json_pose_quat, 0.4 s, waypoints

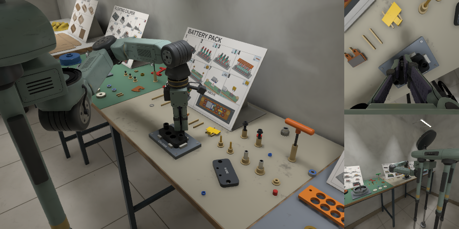R 550 -102 57, 2 -1 -100, -59 -80 -1, 9. Base. Camera 89 -738 572, 48 71 -52, 81 -58 -5
{"arm": {"position": [0.550, -0.102, 0.057], "rotation": [0.000, -0.950, 0.313, -0.010], "gripper": 0.009}, "base": [0.000, 0.000, 0.000]}

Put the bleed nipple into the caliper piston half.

{"arm": {"position": [0.551, -0.103, 0.055], "rotation": [-0.004, -0.703, 0.711, -0.009], "gripper": 0.006}}
